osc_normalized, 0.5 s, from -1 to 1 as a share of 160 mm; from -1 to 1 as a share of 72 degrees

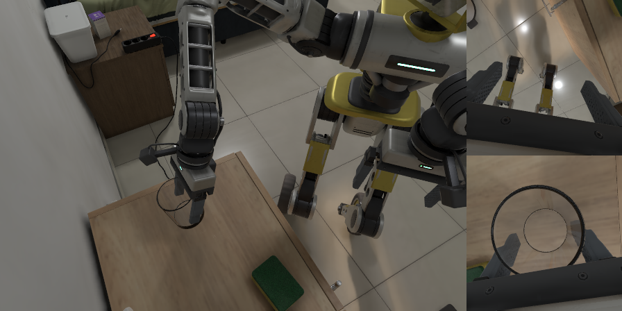R 484 -394 890, 34 -10 -94, -67 -72 -16, 75. L 403 -23 1012, 0 0 -100, 0 -100 0, 110. Camera 732 -208 1471, -56 -18 -81, -31 95 0

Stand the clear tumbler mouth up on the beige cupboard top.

[-0.007, -0.112, -0.144, -0.152, -0.022, 0.167, -0.17, 0.000, 0.000, 0.000, 0.000, 0.000, 0.000, -1.00]
